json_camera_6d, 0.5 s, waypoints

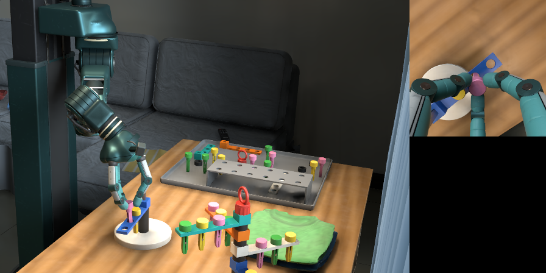R -173 147 1328, 12 99 6, -99 12 -8, 18, tips 0 -17 152, 14 8 152, -16 9 152. Base. Camera 702, 5 -95 -32
{"arm": {"position": [-0.173, 0.147, 1.328], "rotation": [0.088, 0.052, -0.995, -0.989, 0.121, -0.081], "gripper": 0.018, "thumb": [0.000, -0.017, 0.152], "index": [0.014, 0.008, 0.152], "middle": [-0.016, 0.009, 0.152]}, "base": [0.000, 0.000, 0.000]}

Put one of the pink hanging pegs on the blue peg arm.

{"arm": {"position": [-0.172, 0.170, 1.336], "rotation": [0.088, 0.052, -0.995, -0.989, 0.121, -0.081], "gripper": 0.003, "thumb": [0.000, -0.009, 0.148], "index": [0.005, 0.003, 0.147], "middle": [-0.006, 0.001, 0.147]}, "base": [0.000, 0.000, 0.000]}
